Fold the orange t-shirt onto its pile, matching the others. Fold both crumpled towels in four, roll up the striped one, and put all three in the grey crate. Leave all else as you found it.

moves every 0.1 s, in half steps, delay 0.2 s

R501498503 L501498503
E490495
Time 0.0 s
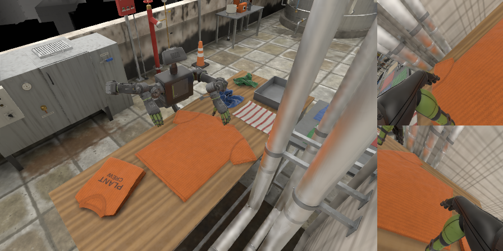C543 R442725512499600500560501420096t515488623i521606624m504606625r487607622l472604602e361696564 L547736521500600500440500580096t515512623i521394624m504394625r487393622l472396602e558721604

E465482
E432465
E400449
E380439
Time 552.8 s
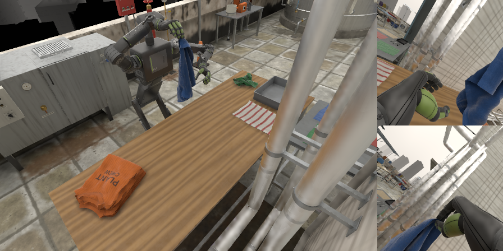C543 R488606547555562444557423470000t515542623i516558626m504556625r487550622l472552609e391624538 L515689576444523420420510559047t515483624i521422625m504421625r488421622l473420609e539691702

L483450469496532507500t499500500m500503500r500502500l500502500
L483456475497526506500t500496500m500502500
L487458479499520504500t500502500m500501500
L487462479499520504500t500501500r500501500l499501500
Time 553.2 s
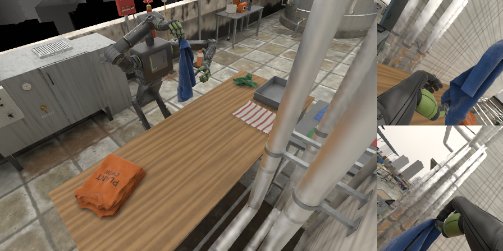C543 R488606547555563444557423470000t515542623i516558626m504556625r487550622l472552609e391624538 L511679570426517435435509576041t515480624i521424625m504424625r488423622l473422609e543674694

L487458473497524506500i500501500m500502500e493390448
L486454472499528507500i501500500m500501500r500501500l500501500e487408439
L486460475500524506500t501495500i500502500m500501500e487436448
L489472483499518504500t500501500i500499500e490462462
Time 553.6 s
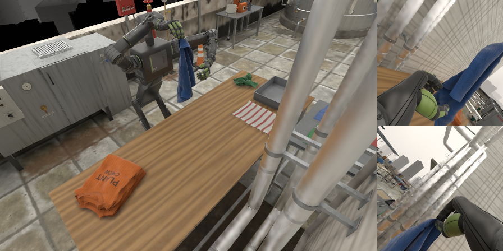C543 R488606547555562444557423470000t515542623i516558626m504556625r487550622l472552609e391624538 L509671565416512447447508585041t515481624i521425625m504425625r488424622l472422609e543656686

L493484493t500501500i500501500m500501500
L496494501500502500500t500502500
hold
L497498503
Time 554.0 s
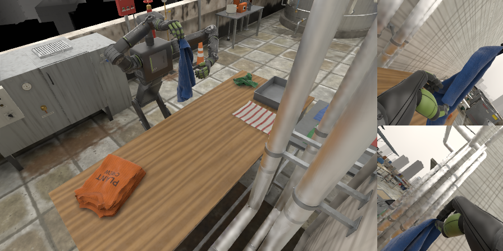C543 R488606547555562444557423470000t515542623i516558626m504556625r487550622l472552609e391624538 L507666563411510456457507590040t515481624i521426625m504426625r488424622l473423609e541646678

hold
hold
hold
hold
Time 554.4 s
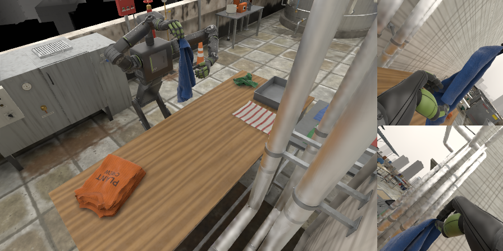C543 R488606547555562444557423470000t515542623i516558626m504556625r487550622l472552609e390624538 L507666563411510456457507590040t515481624i521426625m504426625r488424622l473423609e540646678

hold
hold
hold
hold
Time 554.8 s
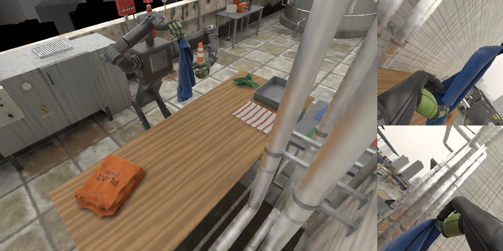C543 R488606547555562444557423470000t515542623i516558626m504556625r487550622l472552609e390624538 L507666563411510456457507590040t515481624i521426625m504426625r488424622l473423609e541646678

hold
hold
hold
hold
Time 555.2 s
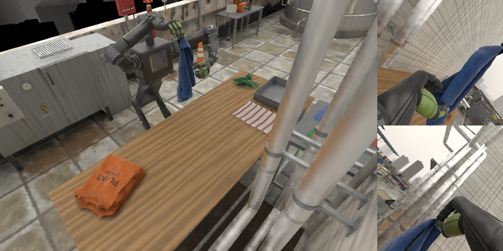C543 R488606547555562444557423470000t515542623i516558626m504556625r487550622l472552609e390624538 L507666563411510456457507590040t515481624i521426625m504426625r488424622l473423609e541646678

hold
hold
hold
hold
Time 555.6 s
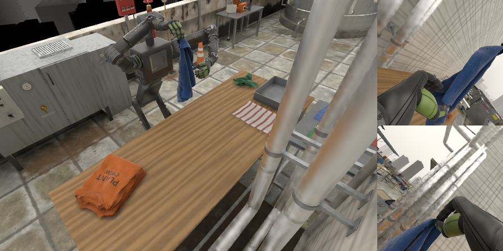C543 R488606547555562444557423470000t515542623i516558626m504556625r487550622l472552609e390624538 L507666563411510456457507590040t515481624i521426625m504426625r488424622l473423609e541646678

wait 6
L494500494
L489500489
L482502482
L476504479
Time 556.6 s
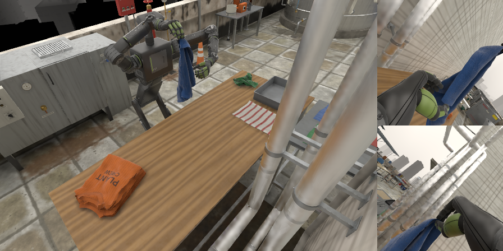C543 R488606547555562444557423470000t515542623i516558626m504556625r487550622l472552609e390624538 L506666562411510456457507590040t515481624i521426625m504426625r488424622l473423609e541647677

L473504479
L472502483
L469500486
L467502490
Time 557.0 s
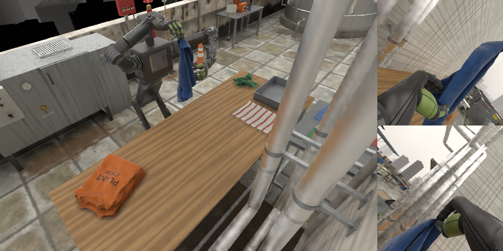C543 R488606547555562444557423470000t515542623i516558626m504556625r487550622l472552609e390624538 L502667557411510456457507590040t515481624i521426625m504426625r488424622l473423609e541649672

L472500494
L477498497
hold
L496498501
